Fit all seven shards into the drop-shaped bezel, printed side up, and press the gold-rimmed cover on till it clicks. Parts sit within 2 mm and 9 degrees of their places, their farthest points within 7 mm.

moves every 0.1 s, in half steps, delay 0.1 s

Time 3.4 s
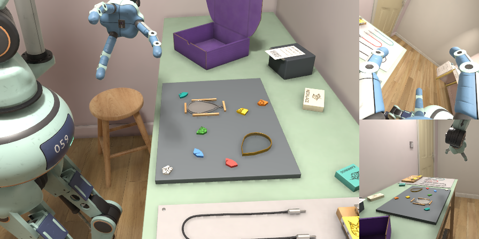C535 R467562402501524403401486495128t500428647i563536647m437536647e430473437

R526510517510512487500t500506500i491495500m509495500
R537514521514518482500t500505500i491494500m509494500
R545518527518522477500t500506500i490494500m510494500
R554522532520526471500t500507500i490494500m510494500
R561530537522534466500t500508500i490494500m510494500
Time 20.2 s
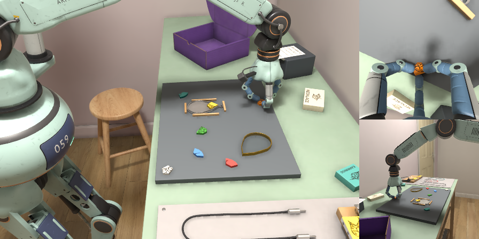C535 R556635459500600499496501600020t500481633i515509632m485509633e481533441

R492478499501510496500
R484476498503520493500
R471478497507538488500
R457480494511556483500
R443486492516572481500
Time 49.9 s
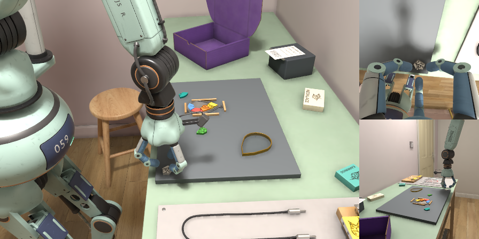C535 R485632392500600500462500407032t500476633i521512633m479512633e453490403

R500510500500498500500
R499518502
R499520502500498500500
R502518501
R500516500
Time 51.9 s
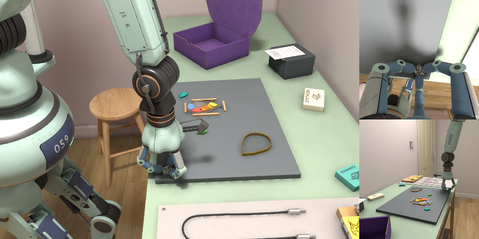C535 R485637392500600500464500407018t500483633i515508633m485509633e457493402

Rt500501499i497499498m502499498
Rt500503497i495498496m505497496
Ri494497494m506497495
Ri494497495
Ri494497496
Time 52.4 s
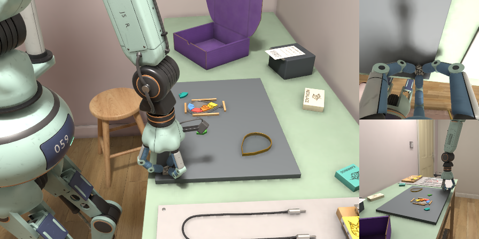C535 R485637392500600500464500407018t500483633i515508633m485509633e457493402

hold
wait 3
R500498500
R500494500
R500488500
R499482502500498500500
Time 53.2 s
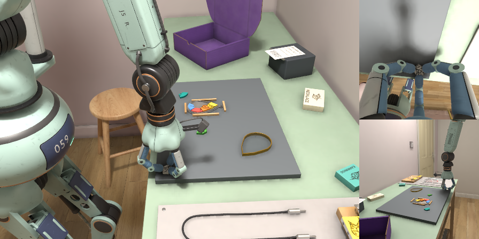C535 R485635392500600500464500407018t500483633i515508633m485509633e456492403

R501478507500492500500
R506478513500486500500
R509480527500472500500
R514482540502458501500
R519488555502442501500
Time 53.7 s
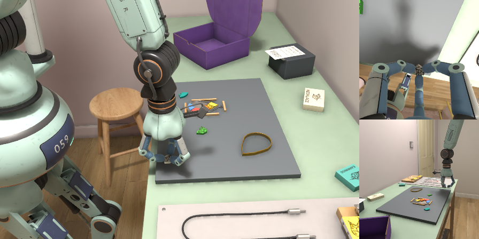C535 R487630398500600500485500401018t500483633i515508633m485509633e453488407

R523496567500430500500
R525500579500420500500
R527500584500414500500
R528500587500410500500
R528500587502410501500
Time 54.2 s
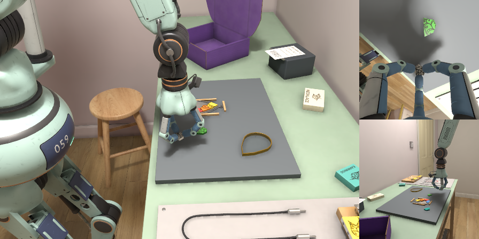C535 R494629419500600499559500419018t500483633i515508633m485509633e456489419

R528500587502410501500
R528500587501410498500
R525502583503414499500
R526500581502416501500
R525500577500420500500
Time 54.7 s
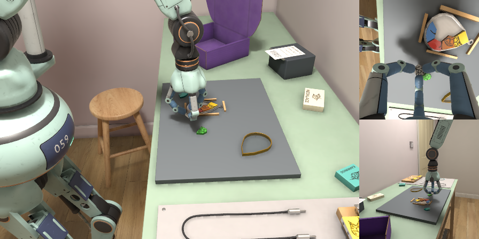C535 R501629442499600500599501490018t500483633i515508633m485509633e459492432

R523502567501428498500
R517504554503442499500
R513508542502454501500
R509512532500466500500
R507516520500480500500
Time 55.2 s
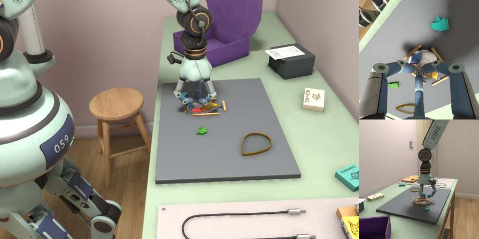C535 R506631456500600500591501541018t500483633i515508633m485509633e461496439

R504516512500488500500
R502512505501494498500
R500508500
hold
hold
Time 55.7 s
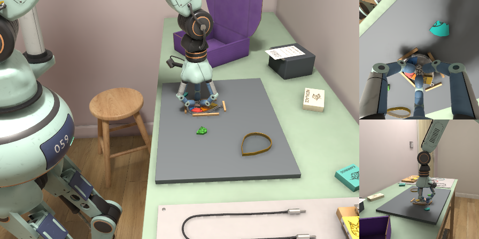C535 R506633458500600500589500546018t500483633i515508633m485509633e463499441

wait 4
R502502501
R502504501
R500506500
R500506500i494498497
R500504500
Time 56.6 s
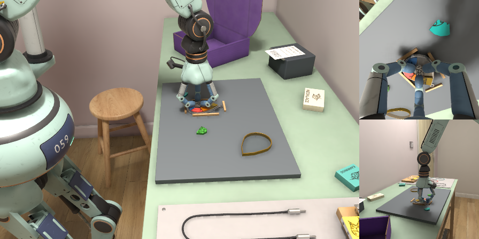C535 R507635458500600500589500546018t500483633i515508633m485509633e463499441

R500502500
R499502497
R500502494
R500500494
R500500496
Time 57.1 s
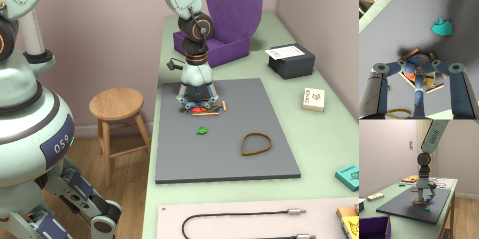C535 R507635457500600500589500546018t500483633i515508633m485509633e464500440

R499500497
R500500500499500502500
hold
R500500500
hold
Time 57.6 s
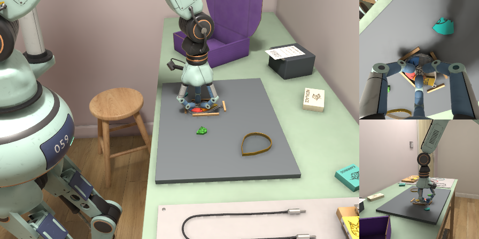C535 R506635457499600500589501546018t500483633i515508633m485509633e464500440

hold
Rt500502499i497499498m503498498
Rt500499500i499500500m501500500
Rt500498500i502501500m498501500
Rt500496500i503502500m497502500
Rt500497500i504502500
hold
Ri501501500
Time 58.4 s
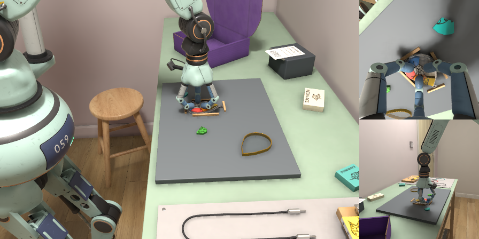C535 R506635457499600500589501546025t500479633i518509633m482510633e464500440

hold
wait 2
R500496500t500496500i504503500m496502500
R499492502
R495484507501502496500
R490478513502506494500i501501500
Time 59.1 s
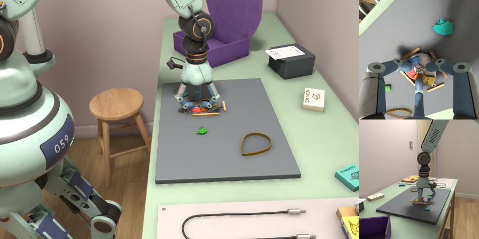C535 R506633457500600500589500545034t500475633i522513633m479512633e462498440

R482476529504514491500
R473480547504520489500
R467488556505524493500
R466498558505526498500
R470508553503522503500
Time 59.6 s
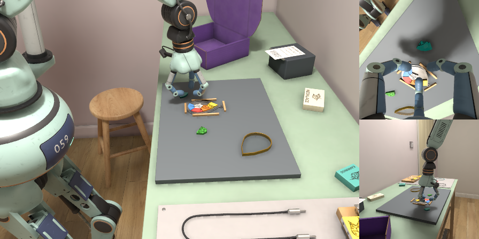C535 R499629470508600503596492527034t500475633i522513633m478512633e456493446

R475512546499518508500
R484512530496512509500
R492510514496506509500
R498506506499502508500
R499504502
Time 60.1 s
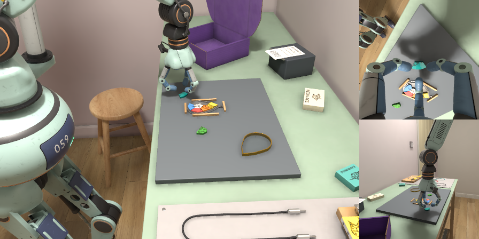C535 R495632477500600500598500518034t500475633i522513633m478512633e457496451

hold
hold
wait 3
R501506498500498500500
R501512498500494500500
R501516498500492500500
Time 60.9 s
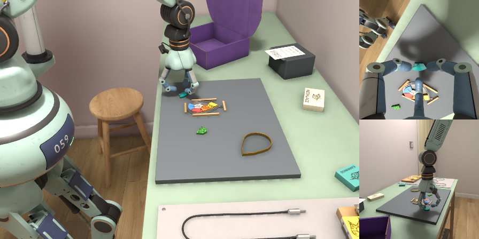C535 R495633476500600500598500520034t500475633i522513633m478512633e458497451

R501520498500494500500
R500520500500496500500
R500516500
R500512500
R500508500
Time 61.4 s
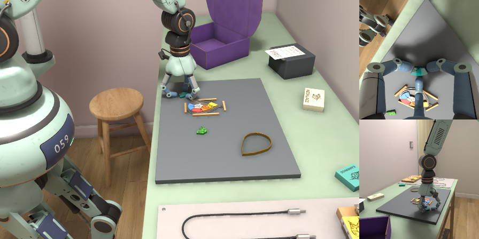C535 R495638476500600500597500523034t500475633i522513633m478512633e460500452

R500506500
hold
hold
R500498500t500506500i496497500m504498500
R500492500
Ri496497500m504498500
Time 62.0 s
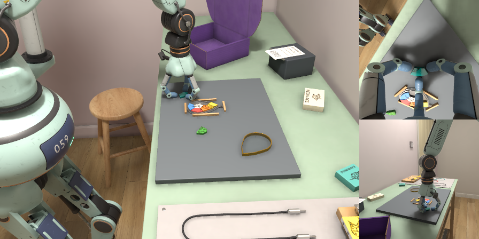C535 R495637476500600500597500523030t500478633i520511633m480511632e460499452

Rt500503500i495498500m504498500
Rt500503500i495498500m504498500
Rt500503500i495498500m504498500
Rt500501500i498499500m504498500
Rt500500499i498498499m501499499
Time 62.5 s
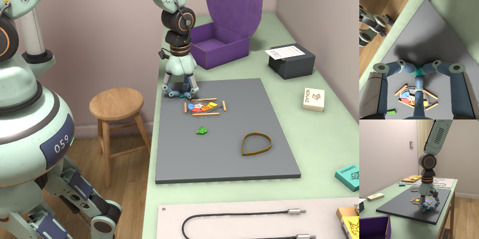C535 R495637476500600500597500523019t500482633i515509633m485509633e460499452

Rt500502498i496497497m504498497
Rt500503497i495497496m505498496
Rt500503498i496498497m504498497
R500500500m503498498
hold
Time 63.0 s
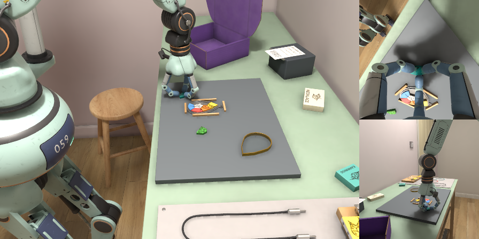C535 R495637476500600500597500523019t500481632i514509633m485509632e460499452

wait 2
R500498500
R500494500
R500488500
R500482500
R500478500500496500500
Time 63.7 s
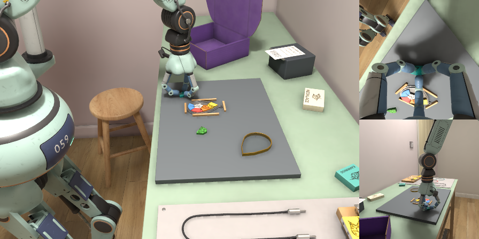C535 R495635476500600500597500523019t500481632i514509633m485508632e458497451

R501478498500488500500
R503480497500478500500
R505484493500468500500
R506490491499454497500
R506494490499442497500
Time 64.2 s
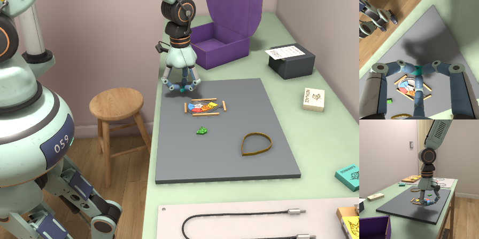C535 R496630475500600500591500542019t500481632i514509633m485508632e456494449

R510498487501430498500
R512500486501422498500i496496497m504497497
R510500485499416497500t500504498
R510500485497410497500i495496497m505497497
R511500483497410497500
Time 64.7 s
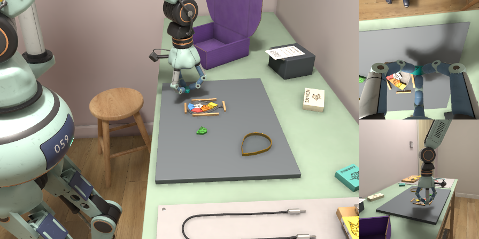C535 R498629471502600501541499591019t500481633i515508633m485508632e457494447

R511500483498410499500
R511500483498410499500
R510500485496412499500
R510500485496412499500
R510500485498414499500
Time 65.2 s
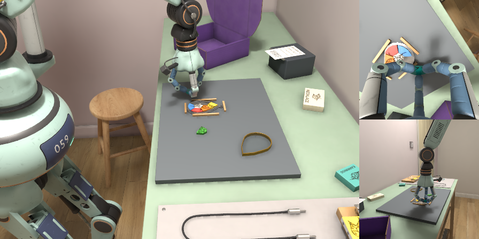C535 R501629467502600500457501590019t500481633i515508633m485508632e458495445

R510500485498418499500
R510500487497422501500
R509500488497434501500
R509500488499442502500
R506504491499454502500
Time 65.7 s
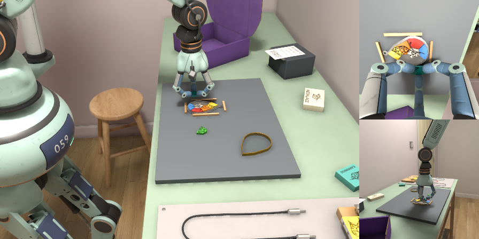C535 R504629463501600500409501541019t500481633i515508633m485508632e460495443

R503508493500464500500
R501514496500474500500
R501516498499484502500
R503516499499492502500
R503512499500496500500m504496497
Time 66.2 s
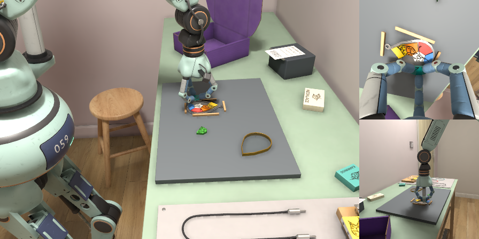C535 R505632462499600500401499515019t500481633i515508633m485508632e462498443

R500508500
hold
Ri496498497
Rt500503498i497498498m503497498
hold
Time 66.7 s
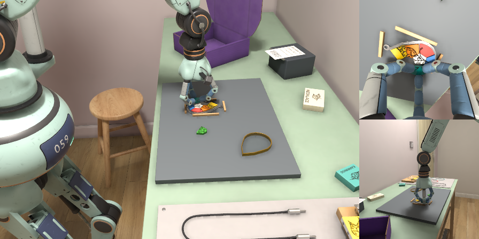C535 R505634462500600500401500514019t500481633i514508633m485508632e462499443

hold
Rm503498498
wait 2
R500502500500498500500
R498504499500496500500
R498504499
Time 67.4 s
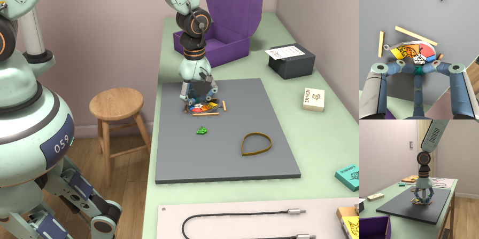C535 R505634462500600500401500513019t500481633i515508633m484507632e463499443

R500504500
R501504498m504499498
Rt500504498
R500500496i496497497
R500500496498500499500
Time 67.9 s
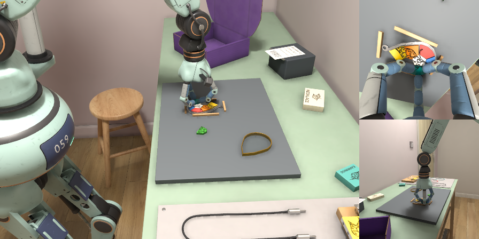C535 R505635461499600500401499512019t500481633i515508633m485508632e463499443

R498500499494500500500
R499502502490498498500i495497497m504498497
R499502502489498496500
R499502502491500496500
R499502504
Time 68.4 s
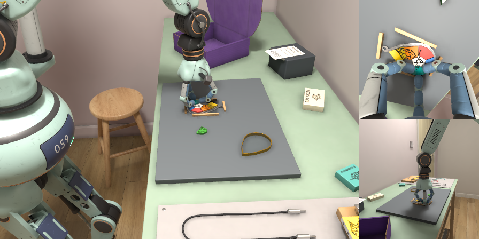C535 R505635461502600493401503511019t500482633i515508633m484508632e462500445

Rm505498498
R499500502m505498497
Ri494496496
hold
hold
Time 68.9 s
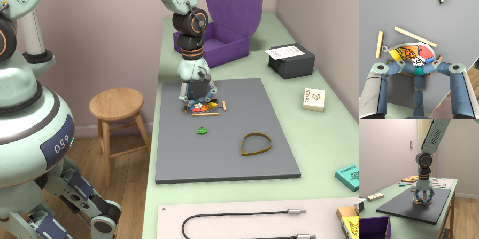C535 R505635461502600492401503511019t500481633i515508633m485508632e462500446

Rt500502499i497498498m503499499
Rt500501500i499500500m500500501
Rt500498500i502501500m498501500
Rt500496500i503502500m496502500
hold
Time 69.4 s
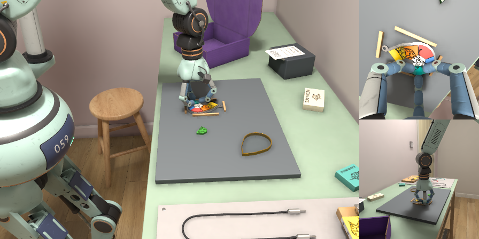C535 R505635462502600492401503511022t500480633i516509633m483508632e462500446

Rt500499500i503502500m498502500
hold
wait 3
R500496500t500497500i502502500m498502500
R499492497500502500500
R500484489502510494500m498502500
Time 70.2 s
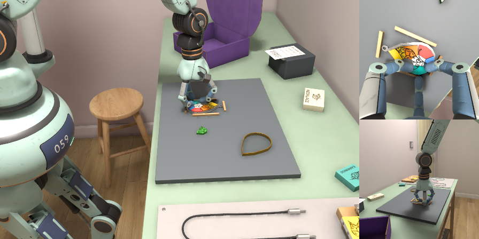C535 R505635461502600492401503512029t500477633i520511633m481511632e462499446

R503476477505522487500
R504474448512548481500
R507478419518576477500
R509488402518590481500
R511496401519594490500
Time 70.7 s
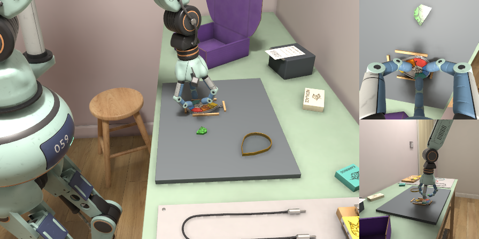C535 R506629448515599498417514555033t500476633i521512633m479512633e457491434

R511506412514586503500
R511512423511572515500
R509514450506548522500
R506510474502524522500
R504506491500508515500
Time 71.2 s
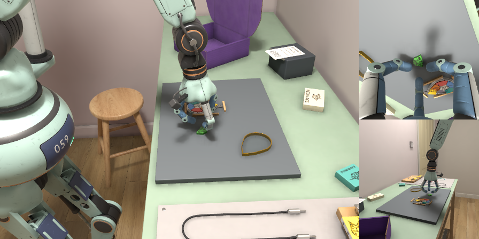C535 R508631428505600500467501594033t500476633i521512633m479512633e462495424

R501502498500502506500
R499500502499500502500
hold
hold
hold
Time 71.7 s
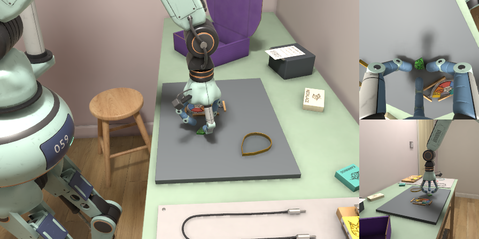C535 R508632428500600500469500595033t500476633i521512633m479512633e463496424

hold
R500506500
R500512500
R500516500
R498520499
R500520500
